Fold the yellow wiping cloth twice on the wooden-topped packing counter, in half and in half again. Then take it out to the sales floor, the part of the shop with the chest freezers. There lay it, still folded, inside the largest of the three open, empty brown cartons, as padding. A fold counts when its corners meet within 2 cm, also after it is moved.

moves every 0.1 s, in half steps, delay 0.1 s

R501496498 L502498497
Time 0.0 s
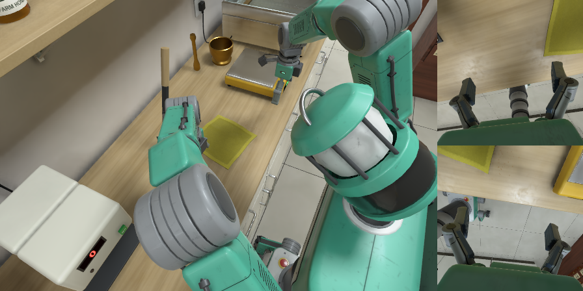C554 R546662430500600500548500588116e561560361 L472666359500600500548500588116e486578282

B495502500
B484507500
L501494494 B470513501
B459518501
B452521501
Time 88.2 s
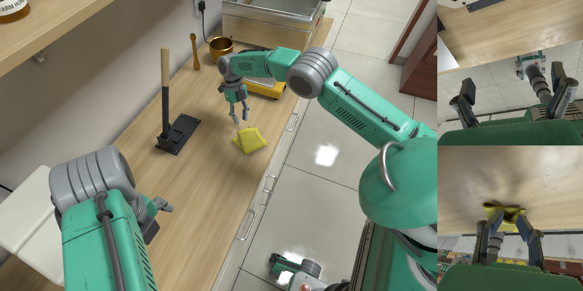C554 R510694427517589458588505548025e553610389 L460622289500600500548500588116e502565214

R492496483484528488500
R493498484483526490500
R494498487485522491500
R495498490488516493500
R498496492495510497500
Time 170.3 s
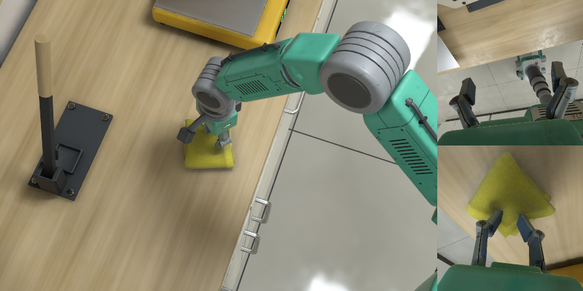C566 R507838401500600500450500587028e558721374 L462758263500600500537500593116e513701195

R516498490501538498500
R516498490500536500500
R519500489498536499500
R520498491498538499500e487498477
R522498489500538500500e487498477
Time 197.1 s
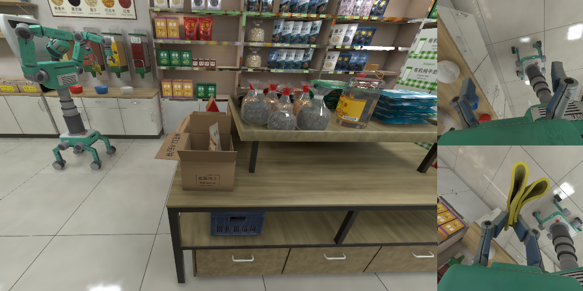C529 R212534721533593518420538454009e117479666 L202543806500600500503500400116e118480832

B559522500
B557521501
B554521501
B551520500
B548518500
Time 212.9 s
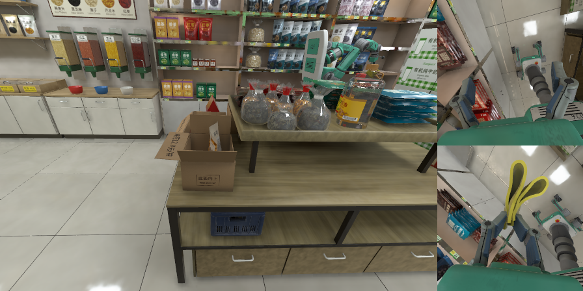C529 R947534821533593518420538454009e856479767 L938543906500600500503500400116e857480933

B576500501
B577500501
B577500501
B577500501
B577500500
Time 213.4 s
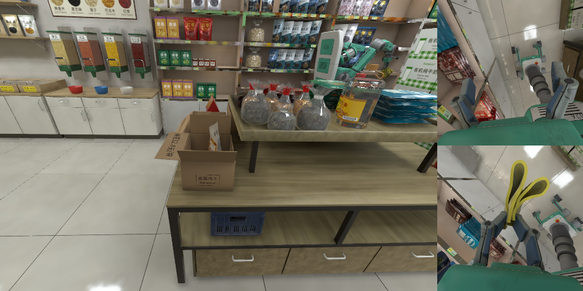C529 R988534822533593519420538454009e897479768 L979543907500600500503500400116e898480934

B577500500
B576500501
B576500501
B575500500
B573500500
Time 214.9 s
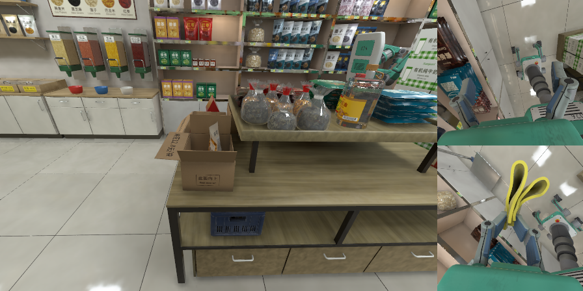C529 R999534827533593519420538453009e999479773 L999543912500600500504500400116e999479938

B548500500
B545500501
B542500501
B539500500
B536500500
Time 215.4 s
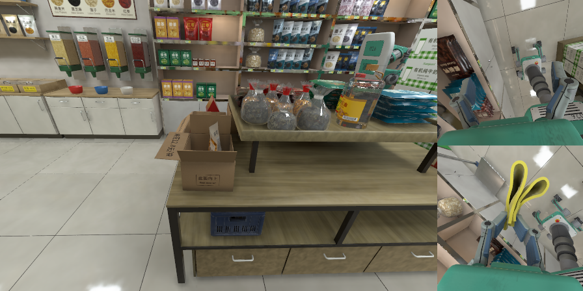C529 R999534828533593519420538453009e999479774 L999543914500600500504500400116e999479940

B532500500
B528500500
B524500500
B521500501
B516500500
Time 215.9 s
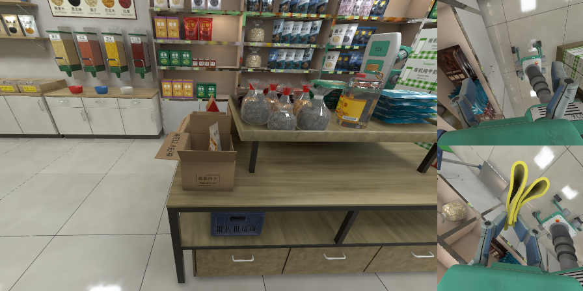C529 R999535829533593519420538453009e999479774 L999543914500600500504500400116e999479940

B512500500
B508500500
B505500500
B502500499
B504500497
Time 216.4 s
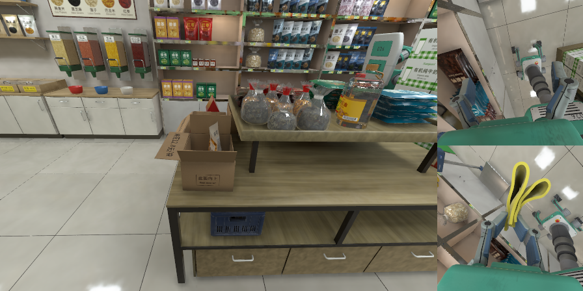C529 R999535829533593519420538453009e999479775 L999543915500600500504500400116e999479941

B509500494
B514499491
B518499487
B523499483
B528498480
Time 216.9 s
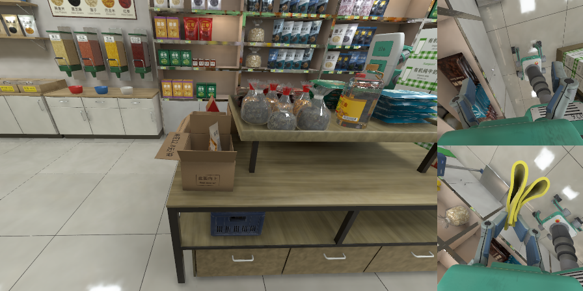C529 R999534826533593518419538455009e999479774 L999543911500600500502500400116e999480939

B532497478
B536497475
B541497471
B545497468
B548497466
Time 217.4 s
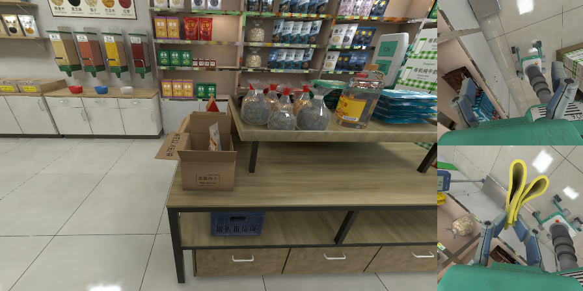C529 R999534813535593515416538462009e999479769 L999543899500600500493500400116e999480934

B551496463
B555495461
B558495459
B562494456
B564494454
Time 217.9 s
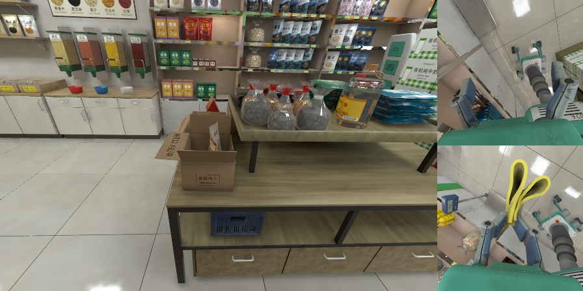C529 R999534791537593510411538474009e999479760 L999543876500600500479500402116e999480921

B567494452
B569494451
R496498498500502500500 B570493450
B571493449
B573493448
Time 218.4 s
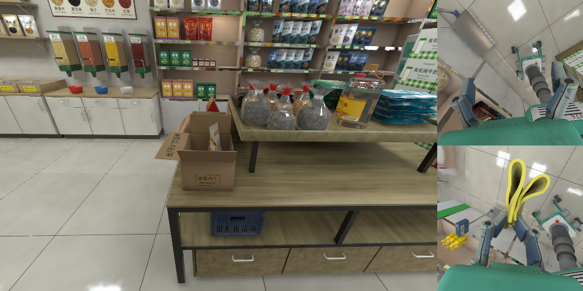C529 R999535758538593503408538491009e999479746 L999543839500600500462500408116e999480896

B575493447
B575492446
B576492446
B575493446
B575493446
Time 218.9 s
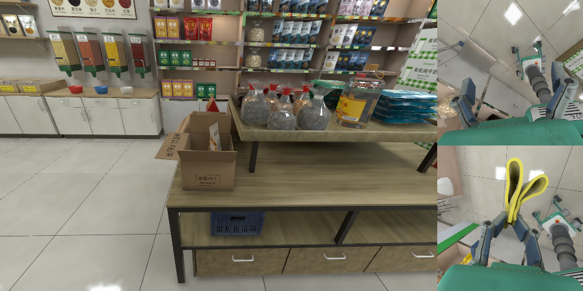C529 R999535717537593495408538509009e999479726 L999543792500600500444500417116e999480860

B575493447
B575493447
B574493447
B571493449
B570493450
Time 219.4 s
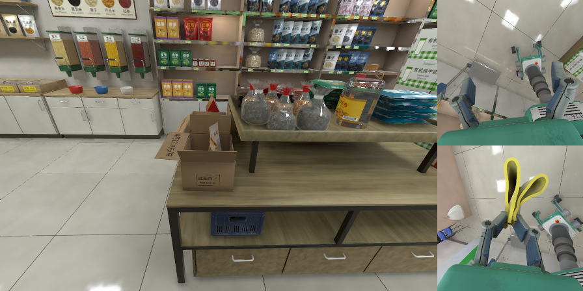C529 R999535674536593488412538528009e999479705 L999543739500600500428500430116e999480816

B569493451
B567494453
B564494454
B561495456
B558495458
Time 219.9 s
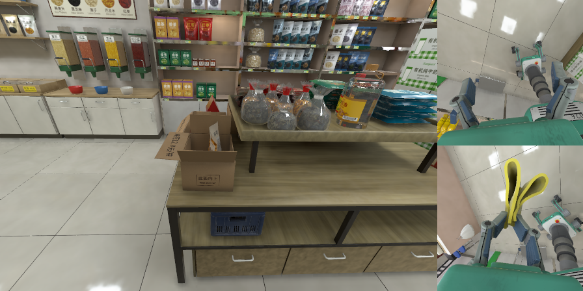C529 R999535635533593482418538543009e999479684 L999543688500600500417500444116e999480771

R497496502 B555495461
B552495463
B548496466
B544497469
B540497471
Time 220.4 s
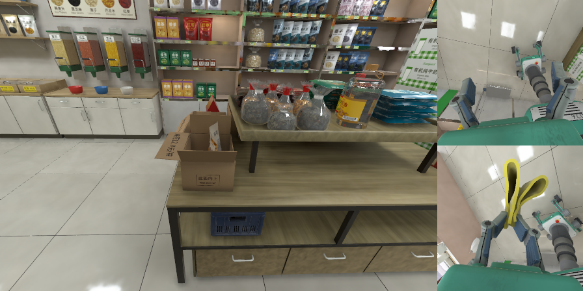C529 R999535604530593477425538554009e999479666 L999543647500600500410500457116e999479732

B536497474
B532498477
B528499480
B523499484
B518499487
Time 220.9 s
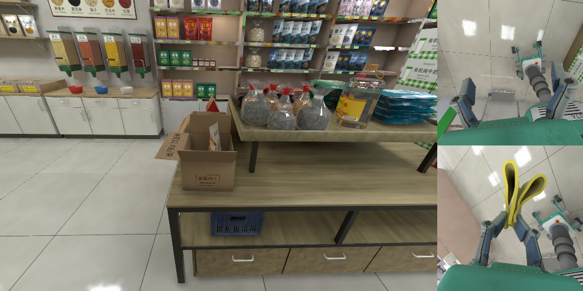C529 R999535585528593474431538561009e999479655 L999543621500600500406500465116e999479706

B514499490
B509499493
B505499497
B503500499
B507500500
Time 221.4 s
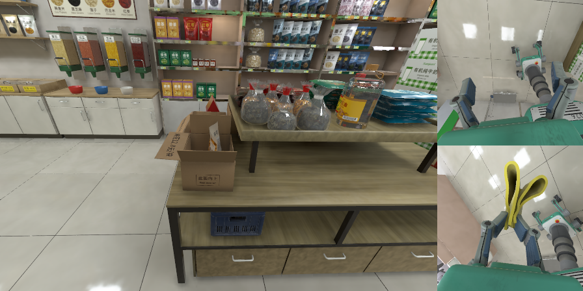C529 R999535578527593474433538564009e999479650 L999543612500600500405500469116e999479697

B514500500
R502500499502502499500 B521500501
B528500500
B534500500
B540500500
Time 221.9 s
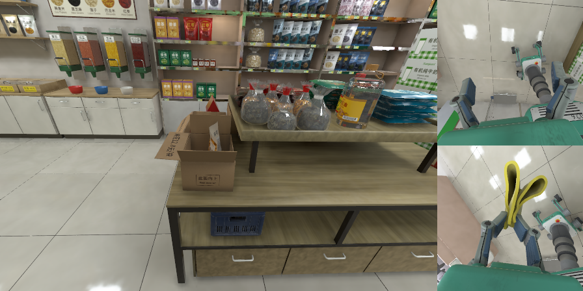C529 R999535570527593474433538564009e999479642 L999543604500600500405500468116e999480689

B546500500
B552500500
B556500501
B559500501
B564500500
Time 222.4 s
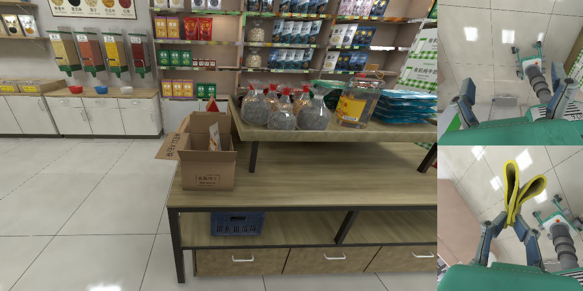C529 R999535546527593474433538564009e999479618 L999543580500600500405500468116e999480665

R499496503 B567500500
B569500500
B572500500
B574500500
B574500501
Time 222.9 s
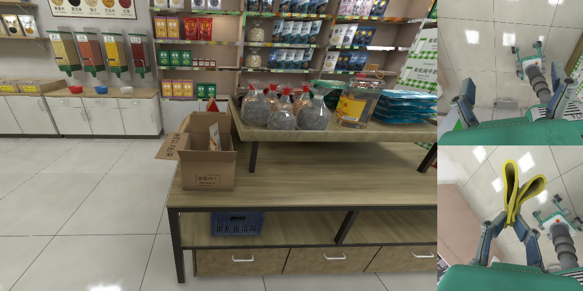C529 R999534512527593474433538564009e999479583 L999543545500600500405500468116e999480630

B573500501
B573500500
B572500500
B569500500
B568500500
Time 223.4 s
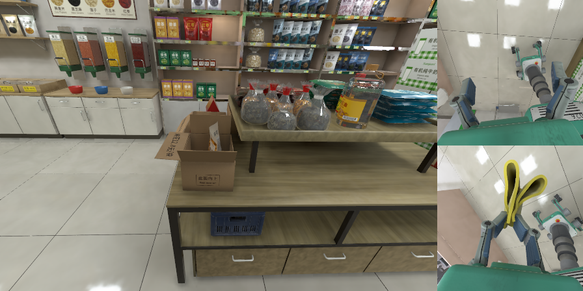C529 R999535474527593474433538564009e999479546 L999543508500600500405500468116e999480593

B564500500
B560500501
B556500501
B552500500
B546500500
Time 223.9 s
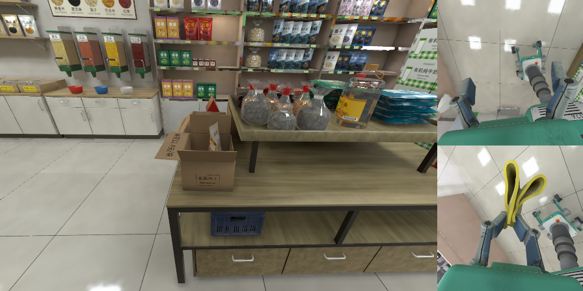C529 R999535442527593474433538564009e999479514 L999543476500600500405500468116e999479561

B541500500
B535500500
B529500500
B521500500
B515500500
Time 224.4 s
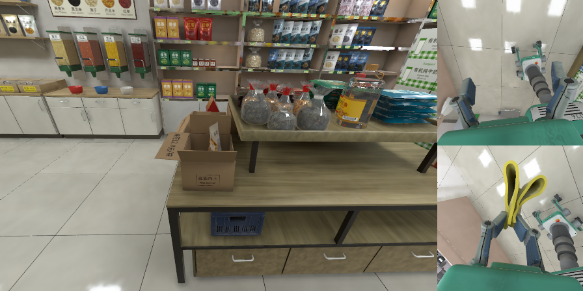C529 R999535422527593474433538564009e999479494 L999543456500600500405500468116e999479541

B508501500
hold
hold
hold
hold
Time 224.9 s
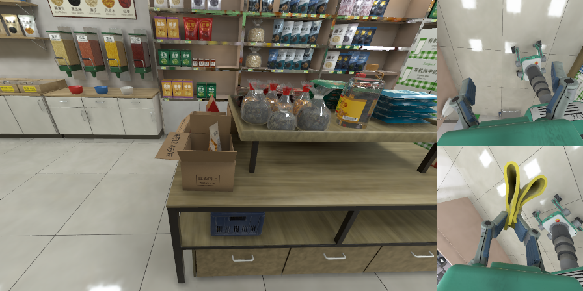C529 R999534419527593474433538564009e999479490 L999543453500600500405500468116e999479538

hold
hold
hold
hold
hold
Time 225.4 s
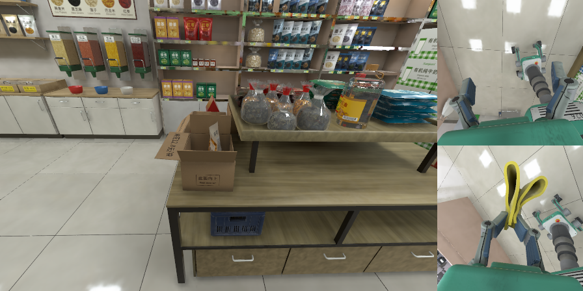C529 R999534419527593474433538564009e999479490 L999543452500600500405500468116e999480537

hold
B501500500
B504501499
B507503499
B511505498
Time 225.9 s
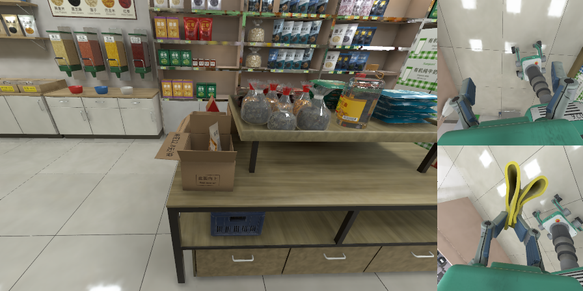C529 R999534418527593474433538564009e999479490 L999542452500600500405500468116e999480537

B515506497
B519507497
B523508496
B527509495
B530510495
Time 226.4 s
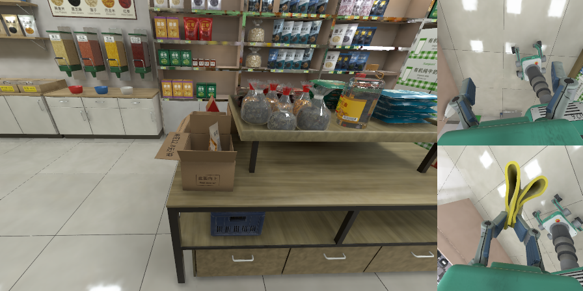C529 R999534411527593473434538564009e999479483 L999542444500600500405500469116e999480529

B534511495
B538513494
B540514493
B543515492
B547516491
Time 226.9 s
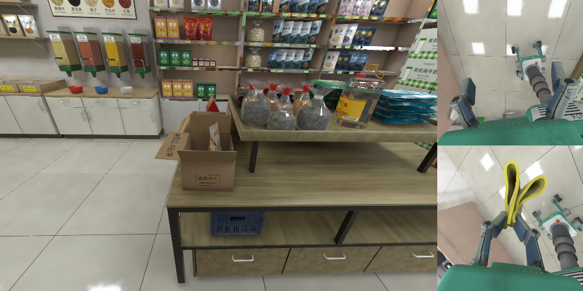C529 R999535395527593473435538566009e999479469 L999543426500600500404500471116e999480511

B550517491
B553518491
B555519491
B558520490
B560520489
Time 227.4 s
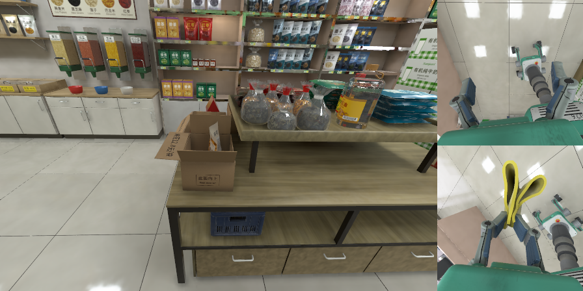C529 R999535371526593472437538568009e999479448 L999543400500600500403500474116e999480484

B563521489
B564522489
B566522489
B567523488
B569523488
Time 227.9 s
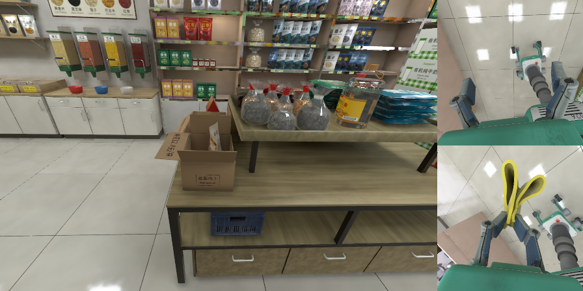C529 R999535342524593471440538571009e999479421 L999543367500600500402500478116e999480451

B570524488
B571524488
B572524487
B572524487
B572525488
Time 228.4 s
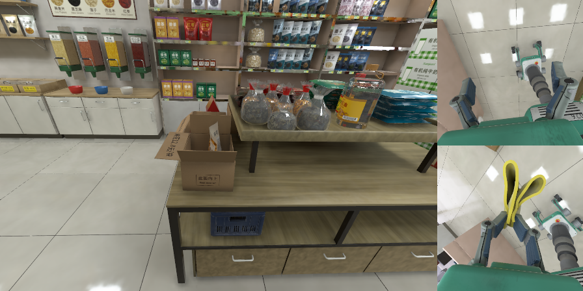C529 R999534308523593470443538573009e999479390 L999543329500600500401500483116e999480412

B573525488
B573525487
L501498502 B572524487
B572524487
B571524488
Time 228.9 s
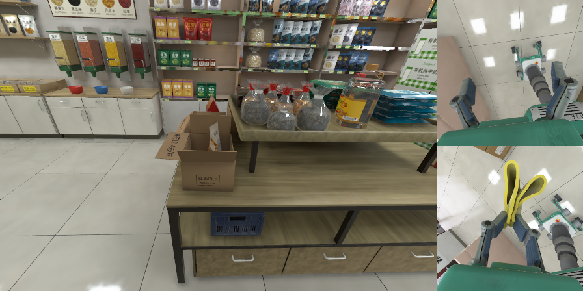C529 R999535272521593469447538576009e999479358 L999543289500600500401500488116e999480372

B570524488
B569523488
B568523488
B567523489
B564522489
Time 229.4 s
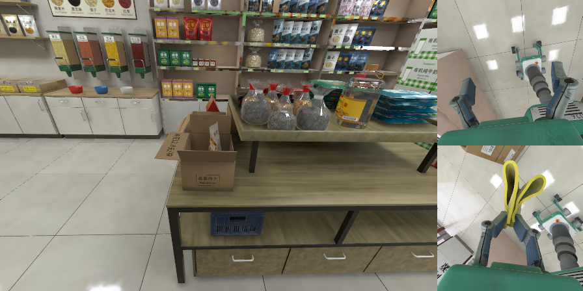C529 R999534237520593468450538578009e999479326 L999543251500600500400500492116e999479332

R500496504 B562521489
B560520489
B558520490
B556519490
B553518491
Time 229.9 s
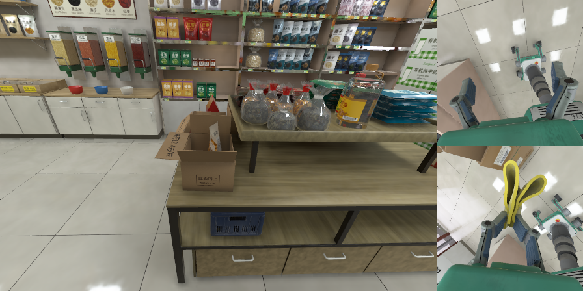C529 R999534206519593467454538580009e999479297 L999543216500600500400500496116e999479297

B550517491
B548516492
B545515492
B541514493
B538514493
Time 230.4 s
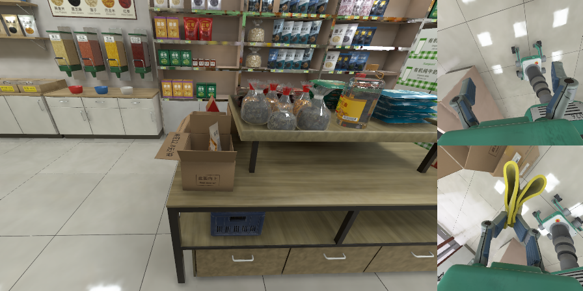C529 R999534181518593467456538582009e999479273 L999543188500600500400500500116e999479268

B535512494
B531511495
B527509496
B523508496
B520507496
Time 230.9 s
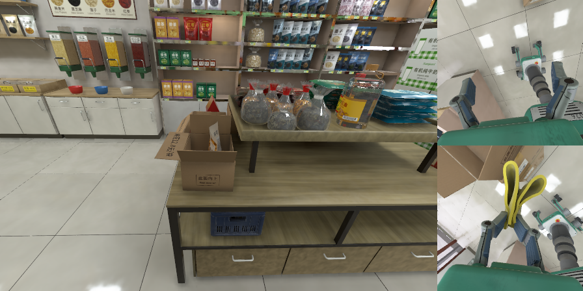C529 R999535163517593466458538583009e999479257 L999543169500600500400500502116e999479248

B516506497
B512504498
B508503499
B504502499
B504500499
